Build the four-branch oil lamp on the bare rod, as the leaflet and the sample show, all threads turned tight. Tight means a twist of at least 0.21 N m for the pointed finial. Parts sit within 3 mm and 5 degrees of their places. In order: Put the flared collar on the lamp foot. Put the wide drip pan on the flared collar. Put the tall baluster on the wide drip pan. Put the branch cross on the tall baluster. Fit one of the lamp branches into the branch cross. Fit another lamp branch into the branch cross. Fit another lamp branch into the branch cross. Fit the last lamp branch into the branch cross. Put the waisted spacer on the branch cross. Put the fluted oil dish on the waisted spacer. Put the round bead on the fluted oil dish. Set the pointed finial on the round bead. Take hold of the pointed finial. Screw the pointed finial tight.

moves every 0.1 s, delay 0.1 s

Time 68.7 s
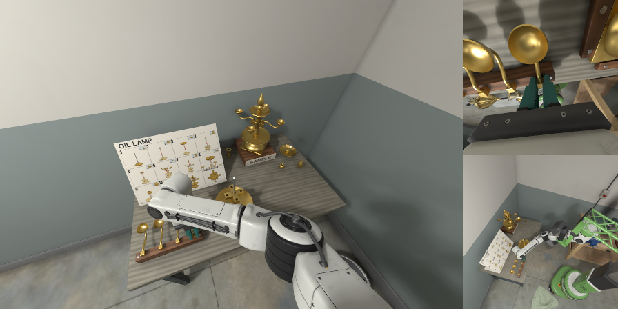C547 R463661293511594468595500532014e528584269 E510547

hold
hold
R500491500
R500481500
R501470500500502500500
R502463500500507500500
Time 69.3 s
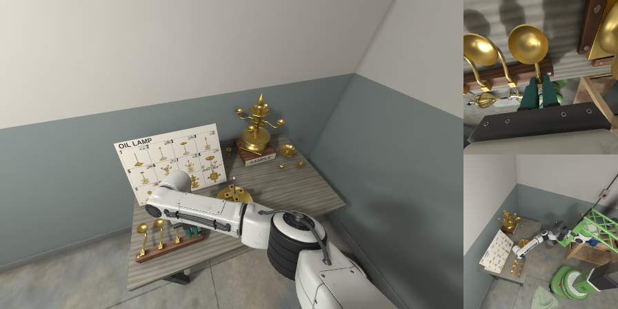C547 R463656293511594468595500532013e529584269 E510547

R504458501500520500500e524494507
R506457502500534500500
R508457503500543500500
R508457503500545500500e538499500
R508457504500546500500e536495501
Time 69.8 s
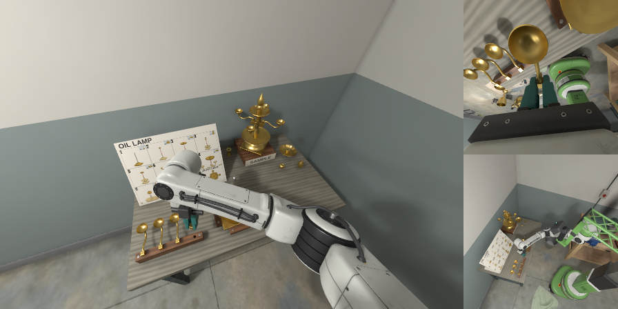C547 R466637294496594467599500489013e543583271 E510547

R509459504499546500500e531500496
R509463505499546500500
R509467505500546499500
R508471505500546499500e518507491
R508475506500546499500e520500496
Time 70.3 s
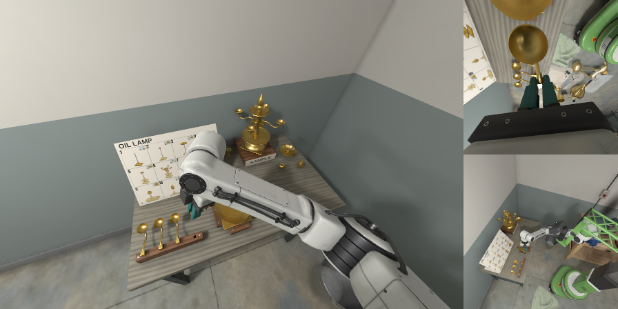C547 R471615297472595483552500415013e558585267 E510547

R509480506500545499500e515502495
R509483505500545500500e509506493
R509488504500546500500e509502495
R509492504499546499500e510495500
R509495505499546499500e509489505
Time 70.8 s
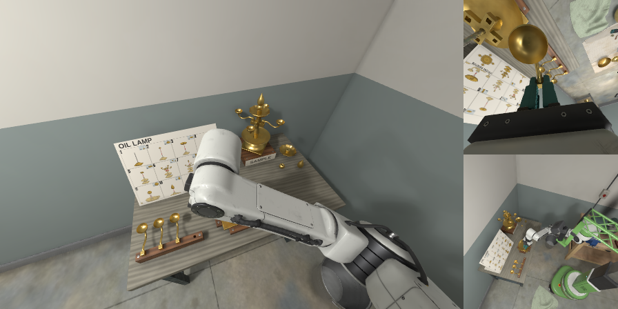C547 R475606299469595509473500404013e565586264 E510547

R510498505500546499500e507487508
R511499506500546500500e508479512
R511500508499546500500e507470517
R512501509499546500500e501469518
R512503510499546500500e497468518
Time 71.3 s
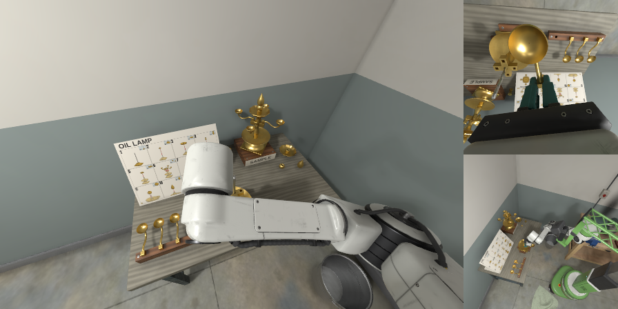C547 R481606303486595527411500455013e569577269 E510547

R512503512499546500500e495462520
R512504513499546500500e493458520
R512506514499546500500e490463517
R512506515500546500500e487469514
R512507516500546500500e485472512
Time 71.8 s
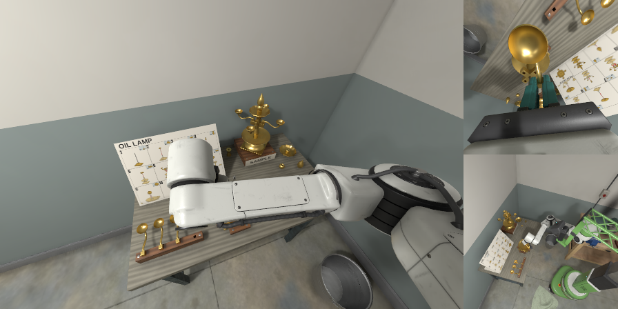C547 R487608310510595528406500535013e566559279 E510547

R512507516500546500500e485484508
R511508516499544501500e486500503
R510511514499541501500e489512499
R509517510500530500500e491514498
R507522506500518500500e495514497
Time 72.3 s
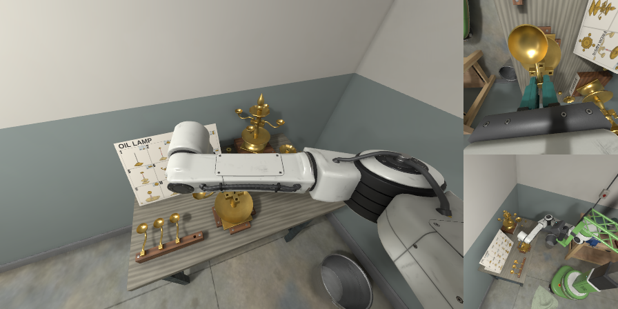C547 R492613317526596513452500588013e559554282 E510547

R505522503e499512497
R503519502501502500500e500510497
R501512501e500506498
R500503500
hold
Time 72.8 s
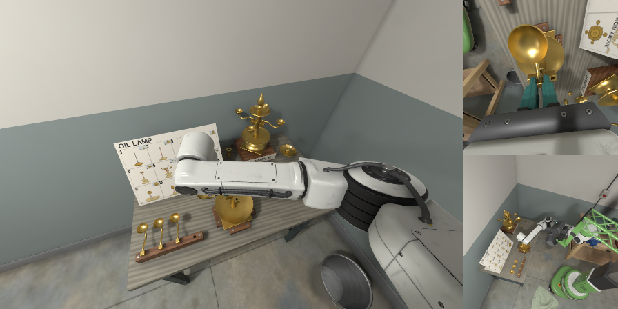C547 R495623319528595510468500595013e558559281 E510547

hold
hold
R500502500
R500504501
R500506500
R500506500
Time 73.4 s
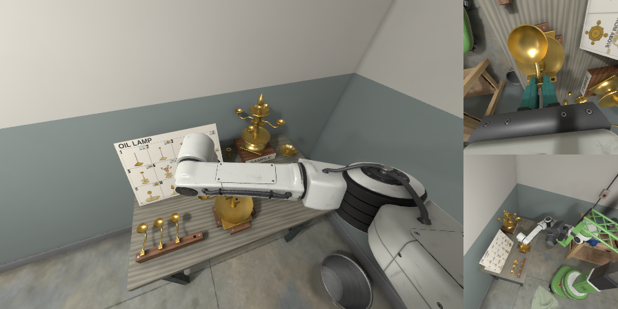C547 R495624319528595510467500595013e557560281 E510547

R500506500
R499507500500500499500
R499507499501500498500
R500506499501500498500
R500503500
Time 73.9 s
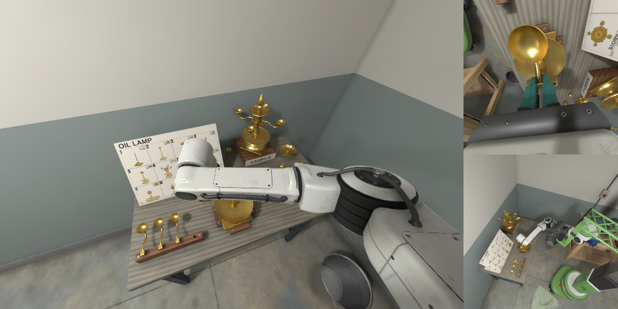C547 R495628319530595510467500595013e556562280 E510547

R500501500
hold
hold
R500500500500500500513
hold
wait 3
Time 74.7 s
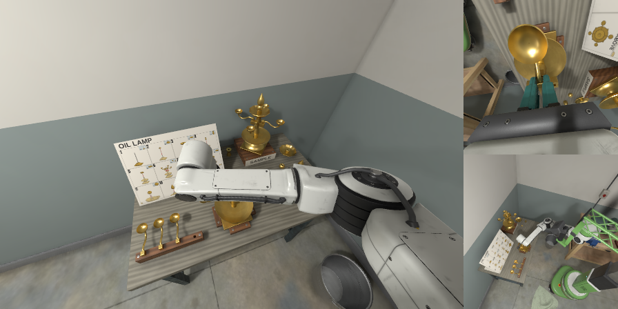C547 R495628319530595511467500595015e556562280 E510547

hold
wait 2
R499494499
R496486498
R491477496499497501500e498487505
R485472493498491503500e498484506
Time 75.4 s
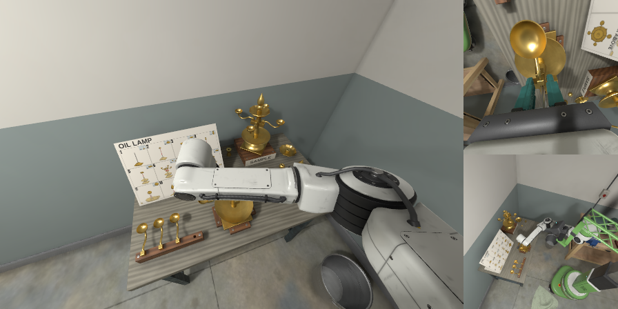C547 R494626319530595511467500595026e555561280 E510547

R478473489496481505510e501486504
R472481484493468509500e504491502
R466489480491460511500e503494501
R461495475489458510500e496497501
R457501470488458509500e485501502
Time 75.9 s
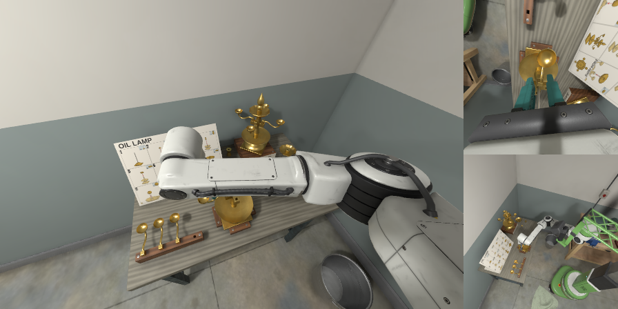C547 R482615312514598511431502573026e556555282 E510547

R455508467488460507500e477504502
R459519470488463505500e472509500
R465532474489468503500e469515497
R473542479490473502500e470518495
R478547482492477501500e471520493
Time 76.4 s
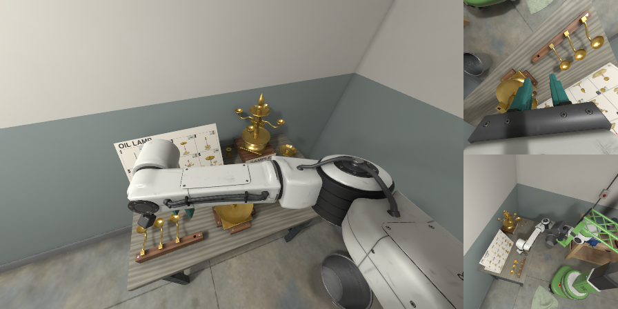C547 R462620299501600496402502517036e544558282 E510547

R482548485493479500500e470520491
R483548486493480500500e469519489
R486541488494483500500e471516490
R490530491496487500500
R494517495498492500500
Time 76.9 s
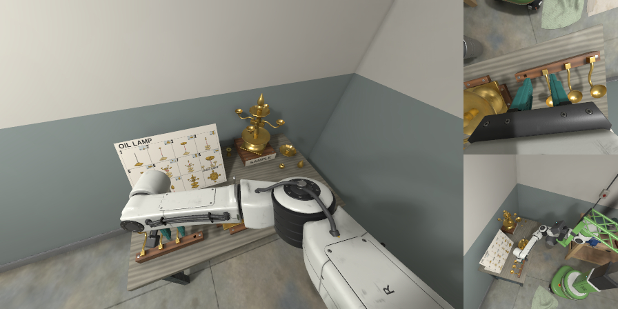C547 R451647290505598481403500475036e528568278 E510547

hold
hold
R500500500
R500500500
hold
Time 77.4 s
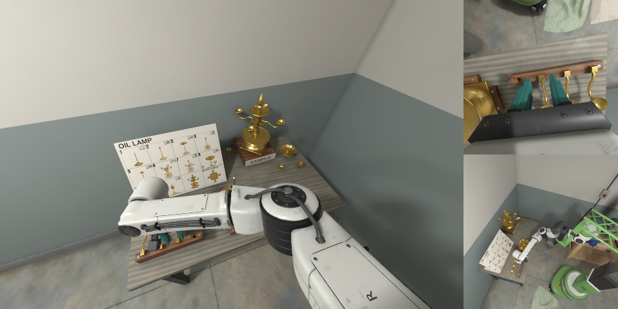C547 R449651288507598480405500468036e525570276 E510547

hold
R500506500
R499512501501501500500
R499517500
R499517500
R500516500
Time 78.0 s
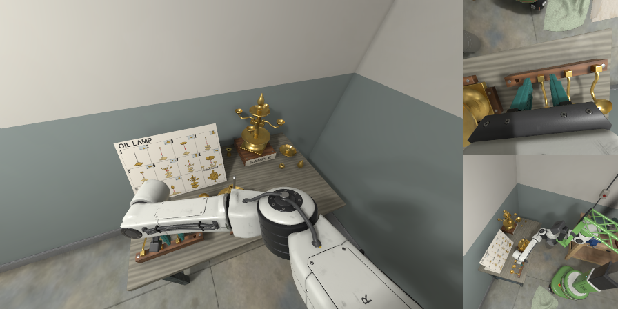C547 R449655289507598481405500469036e523572275 E510547

R500513500
hold
R500503499
hold
R500500500500501500464
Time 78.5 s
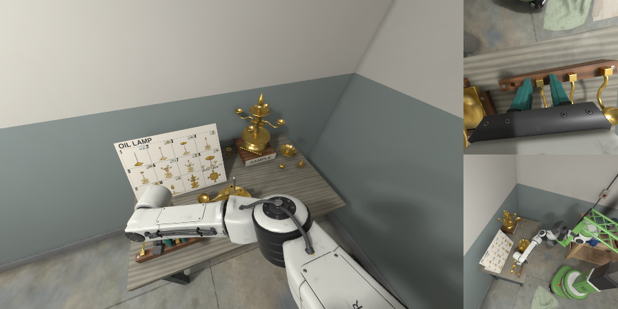C547 R449661288507598481405500469036e522575273 E510547

hold
R500499500
hold
hold
hold
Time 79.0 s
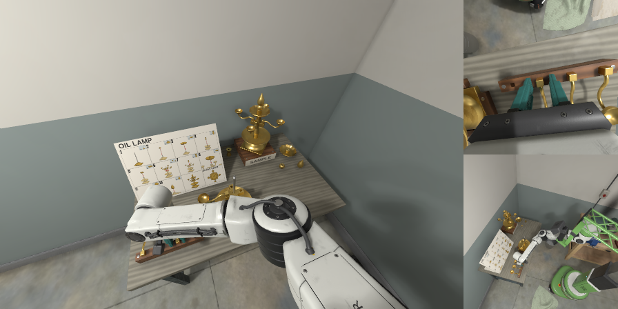C547 R449661288506598481405500469030e522575273 E510547

hold
hold
hold
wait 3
R500490500e503493504
R500480500e506488507
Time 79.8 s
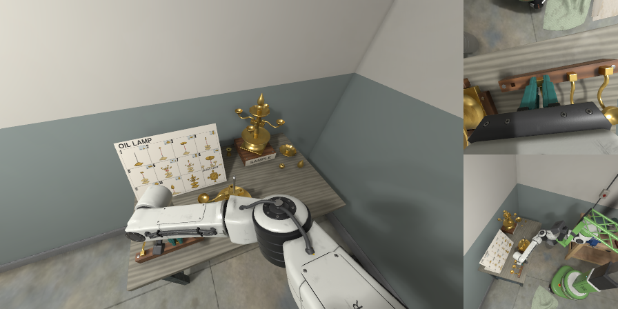C547 R449661288507598480405500469013e522575273 E510547

R502466500e512484510
R505457500500502500500e518482512
R513450500500507500500e527480514
R520447500500511500500e534480513
R524446500500513500500e537480511
